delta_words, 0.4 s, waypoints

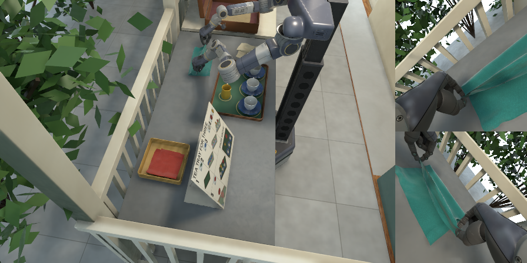R 52 1219 1603, -2 100 -1, -94 -2 -34, 0, tips 16 40 123, 17 55 124, 7 45 63, -10 43 56, -22 42 51. L 2 1220 1333, -3 100 -1, 99 3 -16, 0, tips 16 -39 123, 16 -55 124, 7 -45 63, -10 -43 56, -22 -42 51. Base. Camera 1270, 0 82 57, 100 0 0

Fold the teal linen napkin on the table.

R right 8 down 6 near 2 tipaway 0t500505498i500495498m500500501r500500500l501500501 L right 8 down 7 near 2 tipright 1t500496499i501504498m500500500r500500500l500500500 B500500500
